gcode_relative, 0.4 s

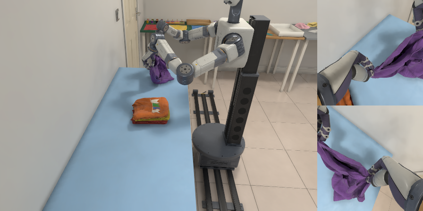R 563 -121 175, -25 12 -96, 97 9 -24, 0, tips 14 36 125, 23 50 126, 4 49 125, -13 47 122, -27 49 110. L 573 84 175, -26 -9 -96, -95 18 24, 0, tips 16 -42 123, 22 -56 125, 4 -55 124, -12 -51 122, -28 -53 110. Base. Camera 428 1546 816, 5 -83 -55, -100 -7 1

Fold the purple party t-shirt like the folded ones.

T1 G91 G1 X33.5 Y-2.8 Z-10.3
T2 G91 G1 X33.9 Y-2.5 Z-10.9
